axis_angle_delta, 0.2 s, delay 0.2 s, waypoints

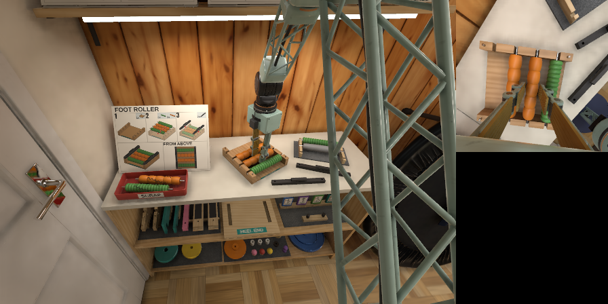R 752 -4 58, 0 0 -100, -88 -48 0, 40. Base. Head -5 40. Camera 65 202 665, 76 -7 -64, -9 -100 0

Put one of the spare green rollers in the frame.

position: 0.1 -0.3 3.1; rotation: 0.00 0.70 -0.71 0.7
base: 0.0 0.0 0.0
head: -0.1 0.0
